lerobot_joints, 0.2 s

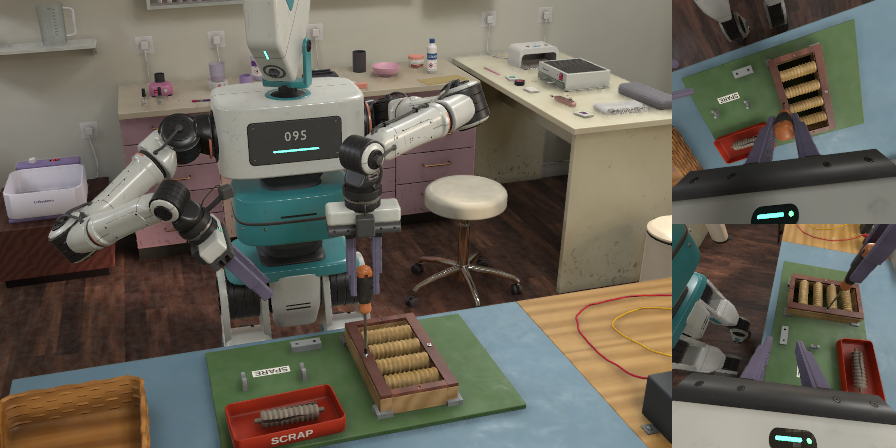R joints 43 50 -34 121 -84 87 -35, 380 -115 167, -2 61 -79, 100 3 0, 43. L joints 112 16 -106 79 112 -85 52, 504 59 207, 0 1 -100, 12 99 1, 29. Torso joints 372. Base. Camera 1748 -249 927, -89 18 -42, 21 98 -3
{"right_j1.pos": 43.2, "right_j2.pos": 50.4, "right_j3.pos": -33.6, "right_j4.pos": 120.7, "right_j5.pos": -84.2, "right_j6.pos": 86.8, "right_j7.pos": -34.8, "right_grip.pos": 34, "left_j1.pos": 111.6, "left_j2.pos": 15.6, "left_j3.pos": -105.9, "left_j4.pos": 78.7, "left_j5.pos": 112.0, "left_j6.pos": -85.2, "left_j7.pos": 52.3, "left_grip.pos": 23, "t1.pos": 372.4, "forward.pos": 0.0, "left.pos": 0.0, "turn_left.pos": 0.0}

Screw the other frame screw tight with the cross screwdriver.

{"right_j1.pos": 43.3, "right_j2.pos": 50.4, "right_j3.pos": -33.6, "right_j4.pos": 120.7, "right_j5.pos": -84.2, "right_j6.pos": 86.9, "right_j7.pos": -34.7, "right_grip.pos": 34, "left_j1.pos": 108.9, "left_j2.pos": 16.7, "left_j3.pos": -102.3, "left_j4.pos": 79.1, "left_j5.pos": 109.2, "left_j6.pos": -86.8, "left_j7.pos": 26.4, "left_grip.pos": 0, "t1.pos": 372.1, "forward.pos": 0.0, "left.pos": 0.0, "turn_left.pos": 0.0}
